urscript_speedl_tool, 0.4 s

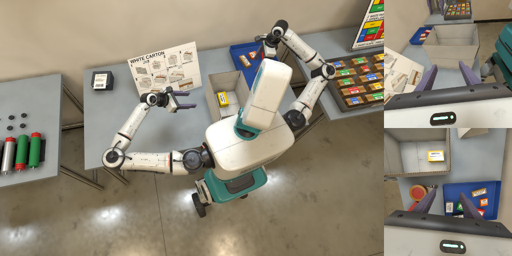R 382 992 866, -14 99 4, -1 -5 100, 76. L 3 1007 634, 73 58 36, 45 0 -90, 70. Base. Camera 1264, 1 91 42, 100 -1 0

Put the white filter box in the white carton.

speedl(in_tool([-0.246, 0.090, 0.122, 0.15, -0.20, 1.76]), a=5) # right
rq_move(104) # right
speedl(in_tool([0.000, 0.000, 0.000, 0.00, 0.00, 0.00]), a=5) # left
rq_move(115) # left
set_base([0.000, 0.000, 0.000])
